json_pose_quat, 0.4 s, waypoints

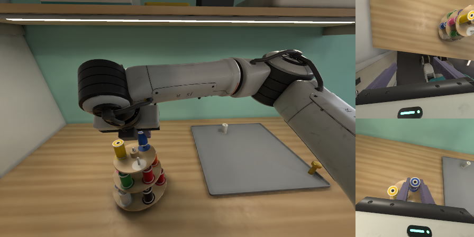R 518 -40 216, 62 -16 -77, -26 -97 0, 30. L 370 269 297, 0 0 -100, 0 -100 0, 128. Base. Head -20 30. Camera 155 -31 473, 81 -29 -50, -34 -94 0
{"right": {"position": [0.518, -0.040, 0.216], "rotation": [0.043, 0.932, -0.122, 0.338], "gripper": 0.030}, "left": {"position": [0.370, 0.269, 0.297], "rotation": [0.000, 1.000, 0.001, 0.000], "gripper": 0.128}, "base": [0.000, 0.000, 0.000], "head": [-0.346, 0.523]}

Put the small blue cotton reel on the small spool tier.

{"right": {"position": [0.519, -0.041, 0.198], "gripper": 0.041}, "head": [-0.344, 0.524]}
